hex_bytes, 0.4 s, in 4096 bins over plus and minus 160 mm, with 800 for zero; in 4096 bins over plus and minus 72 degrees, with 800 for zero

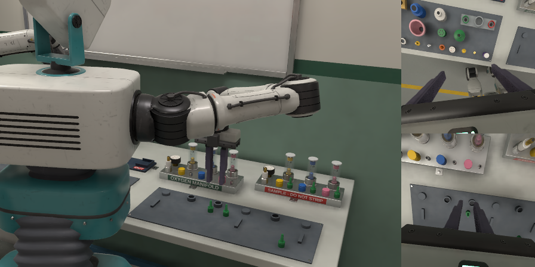R 63 587 1218, 0 100 1, 92 0 -39, 30. L -405 428 1228, 0 100 0, 100 0 -9, 128. Base. Camera 1435, 1 34 94, 100 -3 0

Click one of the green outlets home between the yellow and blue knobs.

59885A8B6800800800C4B800800800800800800000800800800
